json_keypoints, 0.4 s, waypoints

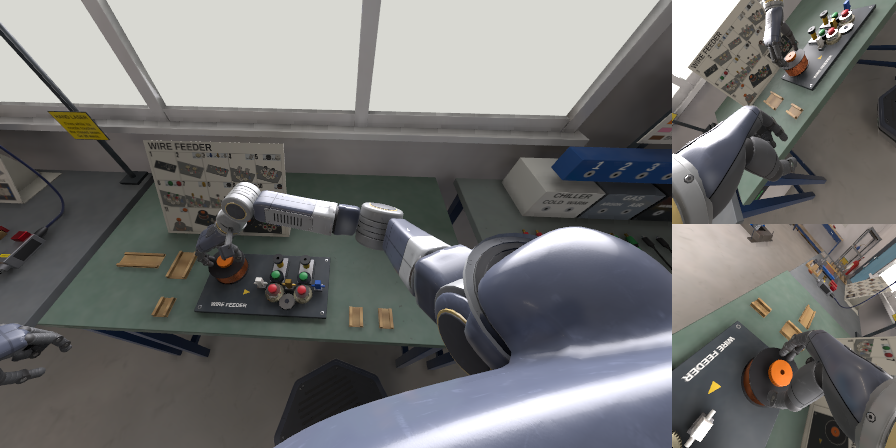R 519 115 77, 0 0 -100, 36 93 0, 59, tips 15 10 124, 24 84 125, 7 83 125, -10 40 66, -21 39 60. L 400 439 131, 1 -1 -100, -62 78 -2, 17, tips 15 -24 125, 16 -69 126, 7 -43 74, -10 -41 66, -22 -39 59. Base. Head -26 52. Camera 102 -30 634, 56 -27 -78, -44 -90 0
{"right": {"points": [519.7, 114.2, 196.7, 505.5, 77.8, 76.5, 533.5, 151.6, 76.8], "thumb": [14.6, 9.8, 124.2], "index": [23.7, 84.0, 125.2], "middle": [6.8, 83.4, 124.7], "ring": [-10.0, 40.3, 66.1], "little": [-21.4, 39.3, 59.6]}, "left": {"points": [399.1, 441.0, 250.6, 388.5, 453.7, 130.3, 411.4, 424.9, 130.9], "thumb": [14.7, -24.4, 124.5], "index": [15.6, -69.2, 125.7], "middle": [6.5, -43.3, 74.5], "ring": [-10.2, -40.6, 65.5], "little": [-21.7, -39.0, 59.3]}, "base": [0.0, 0.0, 0.000], "head": [-0.452, 0.900]}

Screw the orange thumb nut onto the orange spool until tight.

{"right": {"points": [519.6, 111.4, 196.2, 505.2, 75.3, 76.1, 533.5, 148.7, 76.3], "thumb": [14.7, 9.6, 124.2], "index": [23.8, 83.5, 125.9], "middle": [6.8, 83.2, 125.2], "ring": [-10.0, 40.3, 66.2], "little": [-21.2, 39.4, 59.2]}, "left": {"points": [399.1, 440.4, 250.7, 388.8, 453.1, 130.5, 411.3, 424.7, 131.0], "thumb": [14.8, -24.6, 124.5], "index": [15.5, -69.0, 125.6], "middle": [6.5, -43.3, 74.7], "ring": [-10.3, -40.6, 65.7], "little": [-21.5, -39.0, 59.3]}, "base": [0.2, 0.0, 0.000], "head": [-0.450, 0.900]}
